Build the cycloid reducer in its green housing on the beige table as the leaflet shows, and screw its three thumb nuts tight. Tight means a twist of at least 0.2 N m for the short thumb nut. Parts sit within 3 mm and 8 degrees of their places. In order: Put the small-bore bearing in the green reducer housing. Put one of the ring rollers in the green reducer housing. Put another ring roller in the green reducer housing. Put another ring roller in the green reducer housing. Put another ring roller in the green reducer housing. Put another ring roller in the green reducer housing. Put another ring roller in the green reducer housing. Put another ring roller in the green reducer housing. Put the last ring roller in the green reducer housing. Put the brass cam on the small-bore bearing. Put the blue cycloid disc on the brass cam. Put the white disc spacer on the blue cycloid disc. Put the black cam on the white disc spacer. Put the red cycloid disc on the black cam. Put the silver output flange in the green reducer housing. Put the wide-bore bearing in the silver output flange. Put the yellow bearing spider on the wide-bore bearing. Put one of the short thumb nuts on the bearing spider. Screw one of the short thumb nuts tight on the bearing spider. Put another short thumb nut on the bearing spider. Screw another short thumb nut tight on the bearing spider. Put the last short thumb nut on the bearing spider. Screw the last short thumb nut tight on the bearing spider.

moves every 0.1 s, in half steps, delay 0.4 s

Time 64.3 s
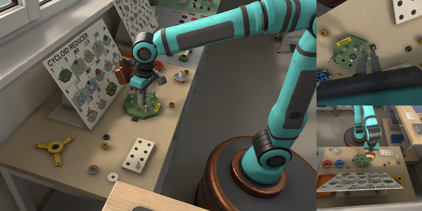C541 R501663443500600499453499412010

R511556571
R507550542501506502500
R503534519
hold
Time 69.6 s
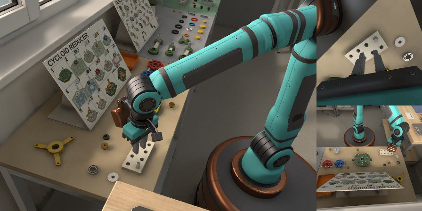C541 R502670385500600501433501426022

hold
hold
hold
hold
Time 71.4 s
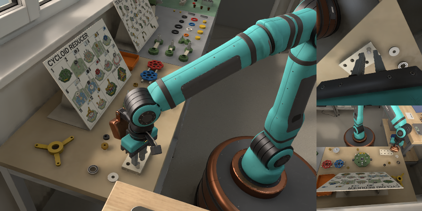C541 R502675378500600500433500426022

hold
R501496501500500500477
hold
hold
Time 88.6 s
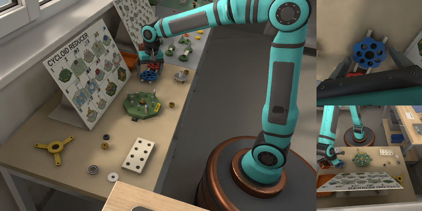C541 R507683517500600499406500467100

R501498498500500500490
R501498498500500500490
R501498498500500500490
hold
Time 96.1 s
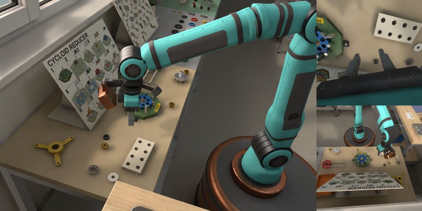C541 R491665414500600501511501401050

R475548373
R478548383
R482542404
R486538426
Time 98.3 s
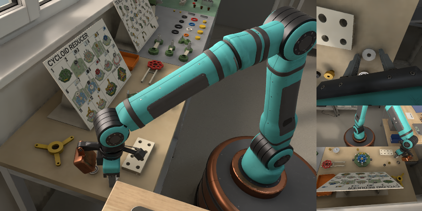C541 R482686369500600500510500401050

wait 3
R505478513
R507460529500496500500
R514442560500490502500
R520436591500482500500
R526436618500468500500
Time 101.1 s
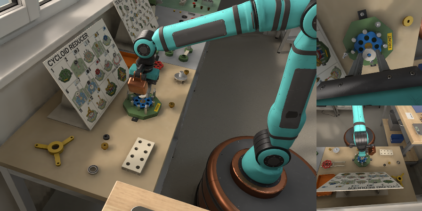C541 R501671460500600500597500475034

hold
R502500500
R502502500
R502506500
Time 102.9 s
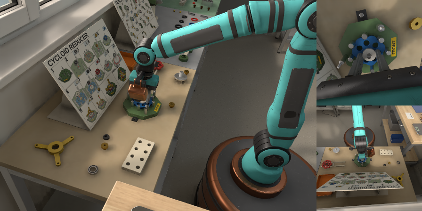C541 R501678461500600500597500476034

R502498501500500500508
hold
hold
R500494498
R499476494
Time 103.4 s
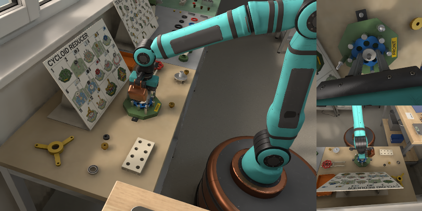C541 R501679461500600500597500476034

R493456487500498500500
R478446462500490500500
R459452436500480500496
R446470412500468500500
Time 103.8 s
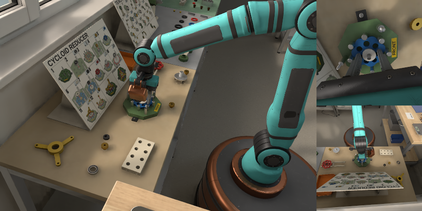C541 R501679461500600500597500476042

R439486402500460500500
R440500402498456500500
R442508407498454500500
R445514412498452502500
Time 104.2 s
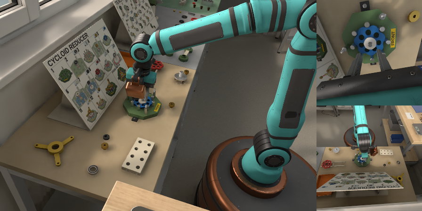C541 R497671455500600500598500482038

R446520413500452502500
R444524408500452502500
R441528405500454500500
R442530406498460500500
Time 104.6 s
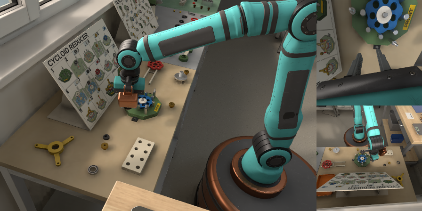C541 R488671441500600500600500503038

R445532414498468499500
R457530431497480501500
R468526447499488502500
R483516470
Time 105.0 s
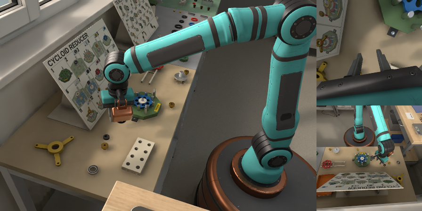C541 R478676424500600501595500532038

hold
hold
hold
R502498501
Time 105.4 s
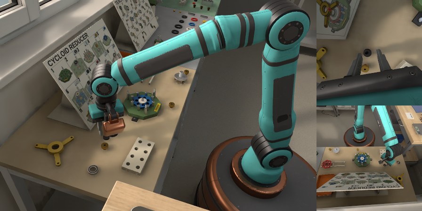C541 R471681413500600500590500543038

hold
R502504501
R502514501
R502522501
R502524501
R502518501
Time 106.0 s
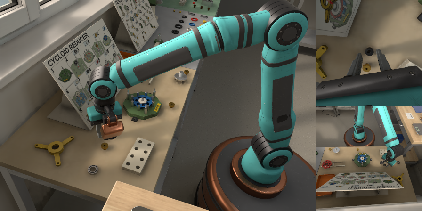C541 R470682412500600500590500544038

hold
hold
hold
R502496501500500500462
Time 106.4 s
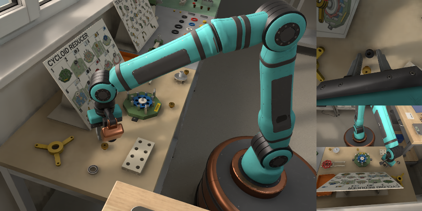C541 R470685412500600500590500544038

hold
hold
R502498501
hold
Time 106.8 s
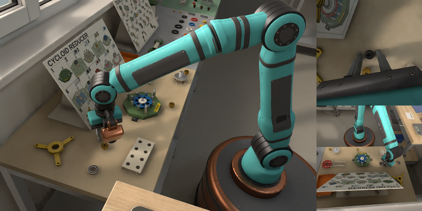C541 R470686412500600500590500544038

hold
R508482511500502500500
R515468523500506500500
R531456546500520500500
R548452571500538500500
R563452596500566500500
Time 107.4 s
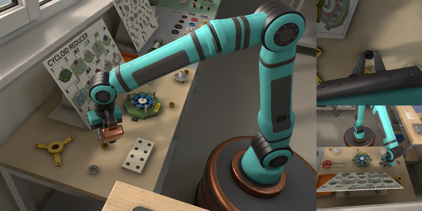C541 R470686412500600500590500544023

R573452613500590500500
R580458624500610500500
R581462626500620500500
R583468624500616500500
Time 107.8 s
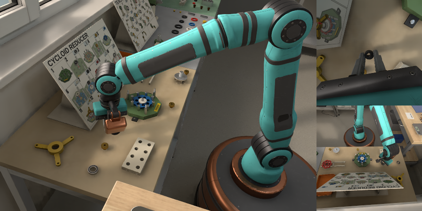C541 R475680420500600500595500532023

R578474619502604500500
R570482606502580499500
R559492591502556499500
R545502566502532499500
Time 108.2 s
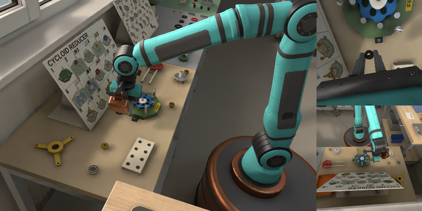C541 R487674439500600499596500473023

R531510547502516499500
R519510526
hold
hold
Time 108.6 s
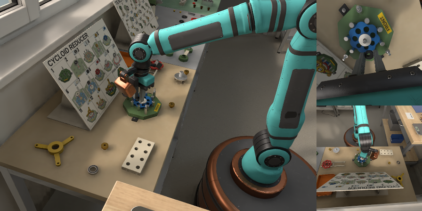C541 R498671456500600499575500434023

hold
hold
hold
R500500500
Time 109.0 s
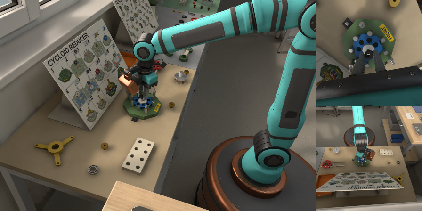C541 R501673460500600500572500430023

R500502500
R500506500
R501508499
R501510499
R501510499
R501512499
R501512499
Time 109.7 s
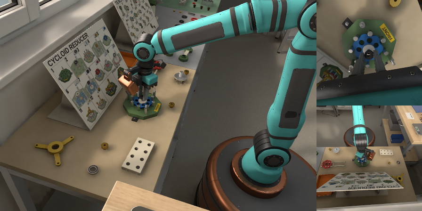C541 R501674460500600500572500431023

R500510500
R500508500
hold
hold
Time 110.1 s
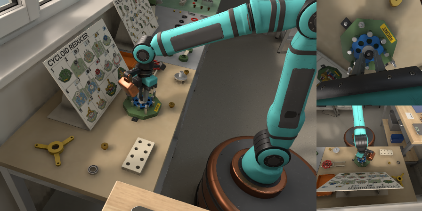C541 R501676460501600500572500431023

hold
R500498500500500503510
R501498499500500503509
hold
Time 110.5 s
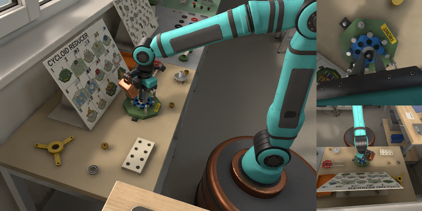C541 R501677460501600500572500431023

R503498500500500500500
R501494501
R501472504
R504446513
R509430544500502500500
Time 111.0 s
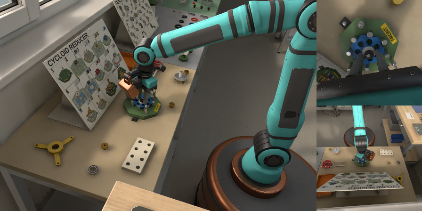C541 R501677460500600500572500431032

R514430578500504500540
R519448612500504500540
R523468632500506500540
R525488644500506500540
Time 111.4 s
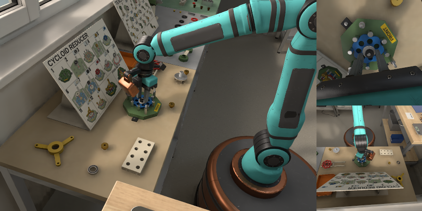C541 R501674461500600500572500431032

R525502648500508500527
R526512648501508499500
R525518648503508500500
R527524648503508500500
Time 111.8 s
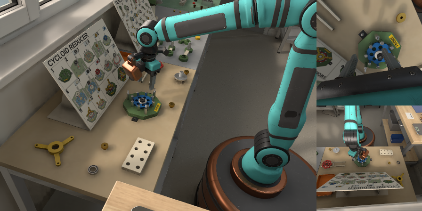C541 R503665476500600500570500429073

R526528647503508500500
R526534646501508499500
R524536643501506498500
R522538634503504500500
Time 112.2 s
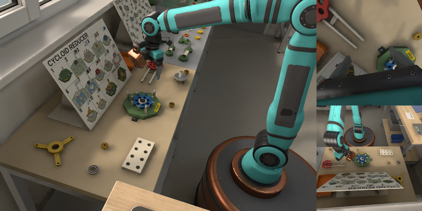C541 R507666499500600499567499426100

R522538620503504500500
R518534595
R513528570
R507518542
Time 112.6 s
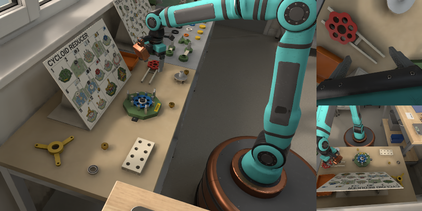C541 R511671523500600499564499423100

hold
hold
hold
R501498498
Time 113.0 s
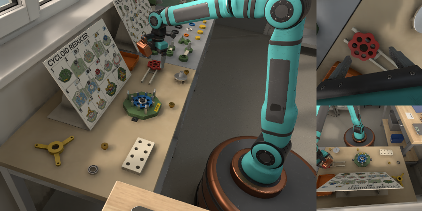C541 R514677540500600499563500422100

hold
hold
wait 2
R501496496
hold
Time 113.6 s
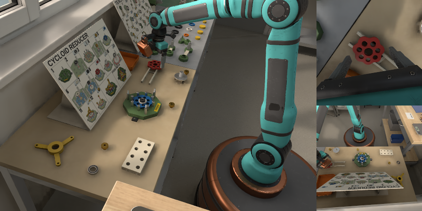C541 R514679543500600500563500422100

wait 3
R501510498
R502520501
R502526501
R502522501
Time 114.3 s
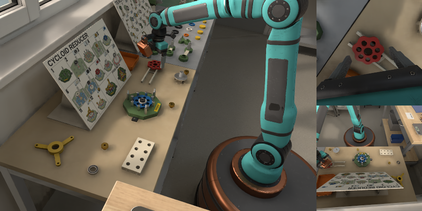C541 R514679543500600500563500422100

R501514498
hold
hold
R501498498500500500460
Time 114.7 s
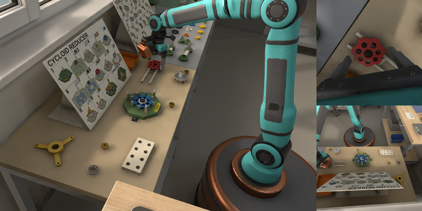C541 R514682543500600500563500422100

R501496498500500500460
R501496498500500500460
R501496498500500500490
R501496498500500500490
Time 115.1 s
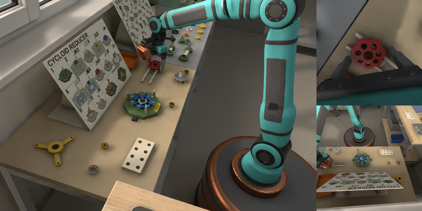C541 R514683543500600500563500422100

R501496498500500500490
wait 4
R498484483502502501500
R496468463502504501500
R489452430500514500500
R487444400500526500500
R480442374499544502500
